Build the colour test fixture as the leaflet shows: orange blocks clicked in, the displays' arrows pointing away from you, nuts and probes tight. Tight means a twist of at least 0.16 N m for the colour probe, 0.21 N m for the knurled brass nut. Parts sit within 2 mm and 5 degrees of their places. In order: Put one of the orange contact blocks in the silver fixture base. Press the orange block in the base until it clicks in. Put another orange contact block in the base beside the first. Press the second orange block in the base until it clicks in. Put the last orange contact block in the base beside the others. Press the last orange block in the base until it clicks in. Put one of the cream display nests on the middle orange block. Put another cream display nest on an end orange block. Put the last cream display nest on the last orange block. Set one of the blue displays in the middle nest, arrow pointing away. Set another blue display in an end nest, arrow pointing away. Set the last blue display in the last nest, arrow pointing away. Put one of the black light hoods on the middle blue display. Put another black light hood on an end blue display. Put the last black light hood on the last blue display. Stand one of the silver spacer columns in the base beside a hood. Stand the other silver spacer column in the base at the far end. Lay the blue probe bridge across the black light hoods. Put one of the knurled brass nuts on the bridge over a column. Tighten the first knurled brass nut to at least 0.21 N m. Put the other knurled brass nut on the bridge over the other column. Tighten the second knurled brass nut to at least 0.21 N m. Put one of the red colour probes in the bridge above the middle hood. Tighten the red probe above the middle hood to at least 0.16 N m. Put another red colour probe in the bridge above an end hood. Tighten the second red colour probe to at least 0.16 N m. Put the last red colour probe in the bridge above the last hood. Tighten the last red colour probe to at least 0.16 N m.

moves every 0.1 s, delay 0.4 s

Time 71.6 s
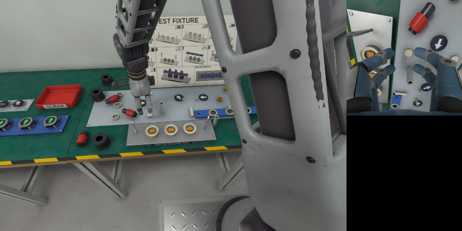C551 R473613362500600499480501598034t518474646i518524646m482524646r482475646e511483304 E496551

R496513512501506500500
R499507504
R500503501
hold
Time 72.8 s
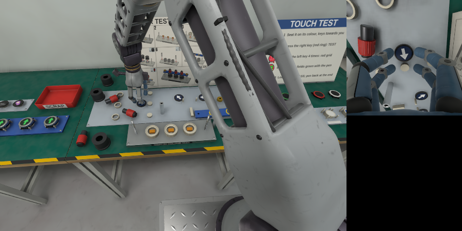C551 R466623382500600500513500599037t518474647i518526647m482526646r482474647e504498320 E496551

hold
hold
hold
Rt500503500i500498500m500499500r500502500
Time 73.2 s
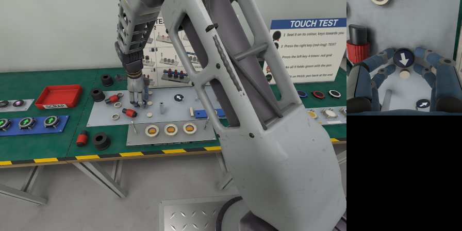C551 R466630382500600500513500599037t518474647i518526647m482526646r482474647e502502322 E496551

Rt500506500i500494500m500496500r500505500
hold
Rt500506500i500494500m500496500r500505500
Rt500506500i500494500m500496500r500505500
Rt500506500i500494500m500496500r500505500
Rt500506499i500494499m500495500r500505500
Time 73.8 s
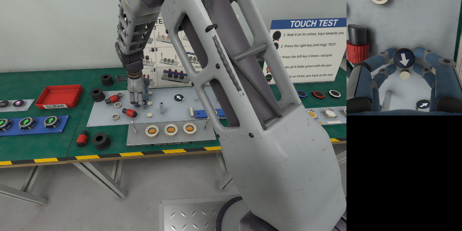C551 R466630382500600500513500599028t518479647i518522647m482523646r482477647e502502323 E496551

Rt500507499i500499499m500501500r500501499
Rt500503499i500495498m500497499r500504499
Rt500506497i500490496m500492497r500509497
Rt500509496i500484495m500486496r500513496
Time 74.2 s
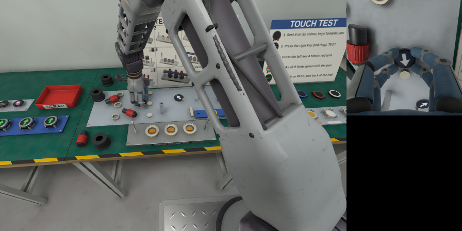C551 R466630382500600500513500599020t518484647i518520648m482522647r482480647e502502322 E496551

Rt500510496i500482494m500484495r500515495
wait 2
R500500499
R500496499
R500489500
R502479498500497500500
R505471495500494500500
R510465488500487500500
R516464481499479500500
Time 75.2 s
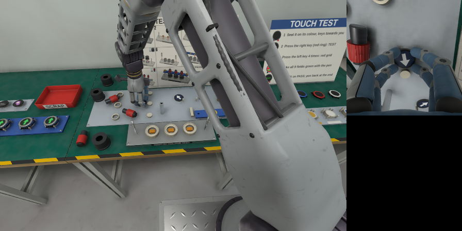C551 R466629381500600500513500599018t519486647i518519647m482521647r482480647e503502322 E496551

R523474473499471500500
R528487467500464500500
R531495463500459500500
R533499460499457500500
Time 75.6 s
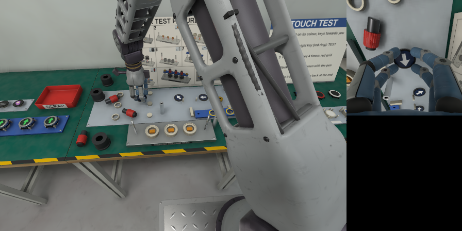C551 R469615378500600500498500600018t519486647i518519647m482521647r482480647e509490314 E496551

R534501460499456500500
R534500461500457499500
R531500464500461499500
R526501468499465499500
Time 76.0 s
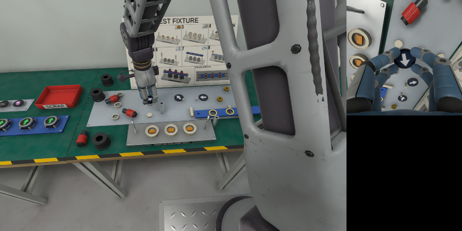C551 R482610363499600500446500584018t519486647i518519647m482521647r482480647e517479303 E496551

R521504474499472500500
R517508481499479500500
R510511490500487499500
R503512496
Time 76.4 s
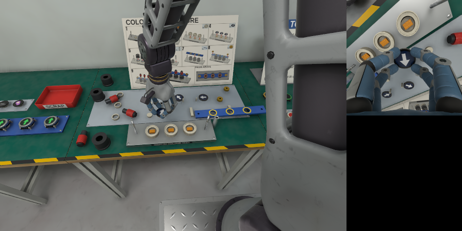C551 R494610348500600500410500543018t519486647i518519647m482521647r482480647e523474295 E496551

hold
R500502500
hold
hold
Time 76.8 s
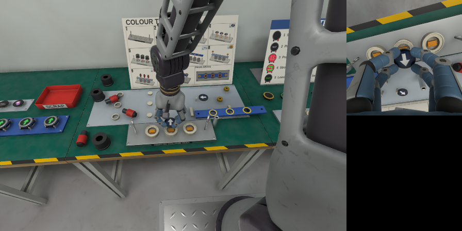C551 R501613339500600500401500511018t519486647i518519647m482521647r482480647e526472292 E496551

R500505499500499500500
R500509499500498500500
R501512499500498500500
R501512499500498501500
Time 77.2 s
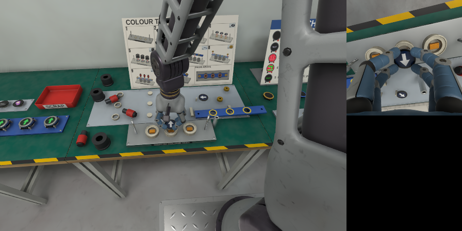C551 R501615339500600500401500511018t519486647i518519647m482521647r482480647e525472293 E496551

R500510499
R500507499r500516494
R500504500t499504498i500489496m500490497r500511496
Rt499495499i500499498m500498498r500501498
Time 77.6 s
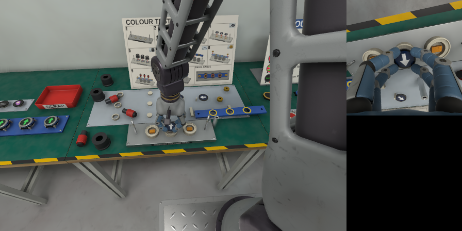C551 R501619338500600500400500508018t519486647i518519647m482521647r482480647e524474296 E496551

Rt499489500i500506499m500504500r500495499
Rt499488500i500508500m500506500r500494499
Ri500508500r500494500
Rt500497500i500504500r500497500
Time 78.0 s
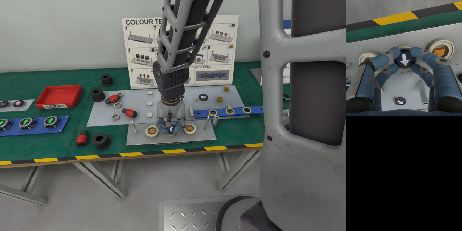C551 R501621338500600499400500507018t519485647i518519647m482521647r482480647e523475298 E496551

Rm500501500
hold
hold
R500494500
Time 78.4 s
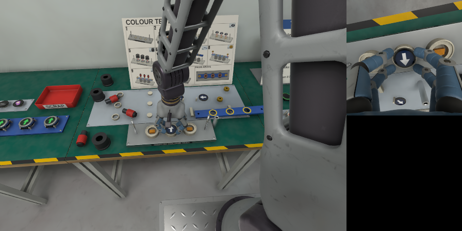C551 R501621338500600499400500508037t518473646i518526646m482526647r482474646e523475298 E496551

R500486501500499500500
R502478510500496500500
R504476522500492500500
R506483538500485500500
R508493551500480499500
R510499557500478499500
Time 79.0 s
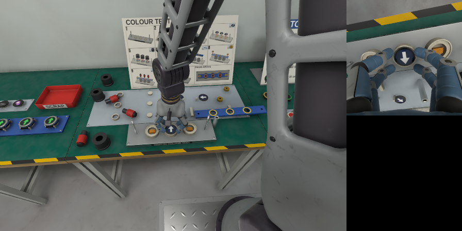C551 R501617339500600499400500506038t518473646i518527646m482526647r482474646e525473295 E496551

R510500558501478500500
R510501558501478500500
R509502556501478500500
R508510549501480500500
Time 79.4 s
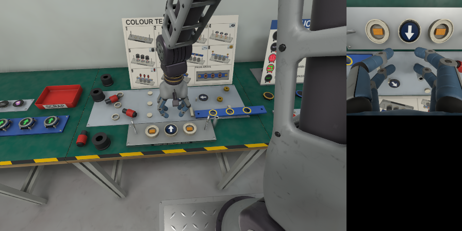C551 R504611354500600499401500486038t518473646i518527646m482526647r482474646e527475299 E496551

R506519540501484500500
R504520525501490500500
R502515512501496500500
R500508504
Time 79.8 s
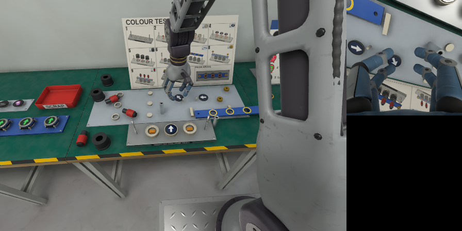C551 R509612379500600499411500454038t518473646i518527646m482526647r482474646e528483314 E496551

R500503501
R500500499500500500500
hold
R500501500
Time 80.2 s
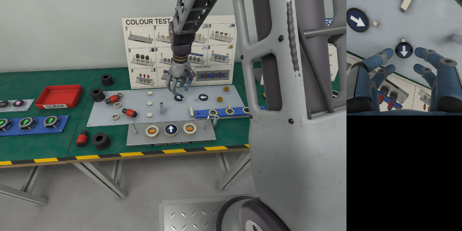C551 R511619391500600500420500440038t518473646i518527646m482526647r482474646e528491324 E496551

R500505500
R500511499
R500517498
R500520498
R500517499
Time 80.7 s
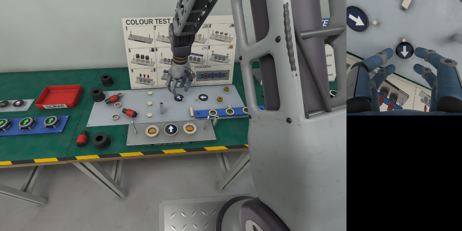C551 R511620391500600500420500440038t518473646i518527646m482526647r482474646e528492325 E496551

R500511500
R500505500
hold
hold
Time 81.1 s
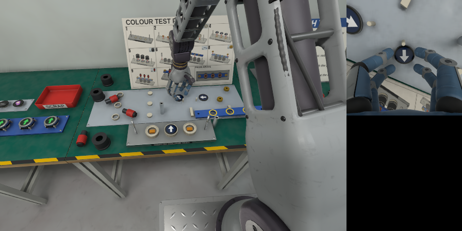C551 R511627390500600500420500440038t518473646i518527646m482526647r482474646e527495327 E496551

hold
Rt500503500i500497500m500496500r500503500
R500501500t500504500i500496500m500495500r500504500
Rt500504500i500496500m500495500r500504500
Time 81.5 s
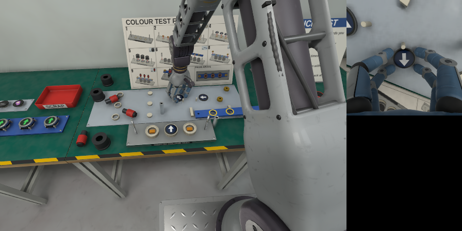C551 R511630390500600500420500440038t518473646i518527646m482526647r482474646e527497329 E496551

R500500500t500504500i500496500m500495500r500504500
Rt500504500i500496500m500495500r500504500
Rt500504500i500496500m500495500r500504500
Rt500499500i500496500m500500499r500504500
Ri500495500m500501500r500504500
Rr500500501
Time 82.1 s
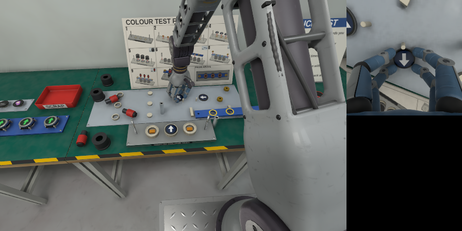C551 R511630390500600500420500440029t518478646i518523646m482522647r482478646e527497329 E496551

Rt500504499i500496499m500494499r500504499
Rt500508498i500491497m500489497r500510497
Rt500511497i500486495m500485495r500514495
hold
hold
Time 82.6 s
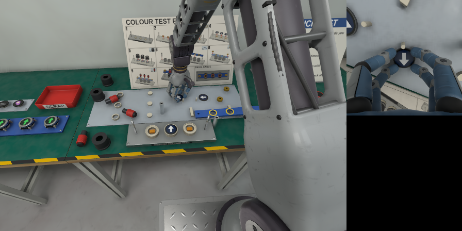C551 R511630390500600500420500440026t518478646i518520647m482520647r482480647e527496328 E496551

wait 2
R500498500
R500491500
R499481498500501500500
R497471494500502500500
R492465485500504500500
R486463474500508500500
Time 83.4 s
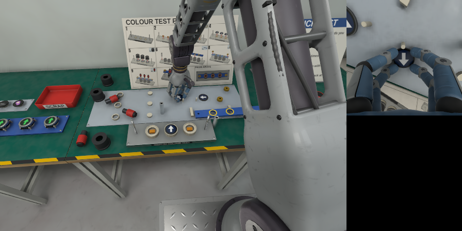C551 R511629390500600500420500440022t519482646i518519647m482518647r482480647e527496328 E496551

R481471463500511500500
R476485454499514500500
R473496449499516500500
R473500448500516500500
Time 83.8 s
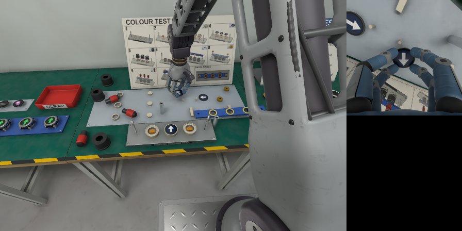C551 R509618387500600500418500443022t519482646i518519647m482518647r482480647e527489321 E496551

R473500447500516500500
R473500447499516500500
R474502451499515500500
R477505456499513501500
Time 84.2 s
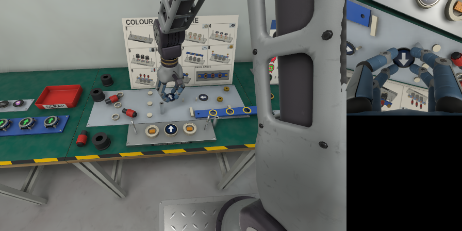C551 R499610368500600500408500461022t519482646i518519647m482518647r482480647e524479307 E496551

R484509468499510501500
R492513484
R497512496499501500500
R500505499
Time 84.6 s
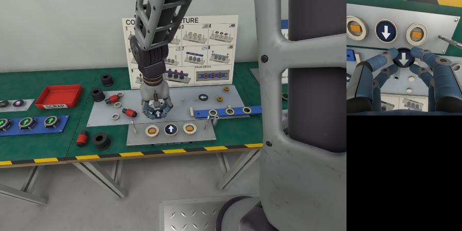C551 R486611343501600500401501486022t519482646i518519647m482518647r482480647e519474293 E496551

hold
hold
hold
R500505501500499500500
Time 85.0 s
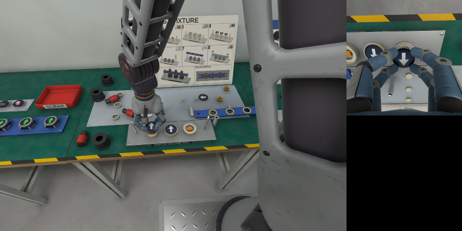C551 R482615337500600500400500492022t519482646i518519647m482518647r482480647e516475293 E496551

R499509501
R499511501500498500500
R499511500
R500511500500499500500
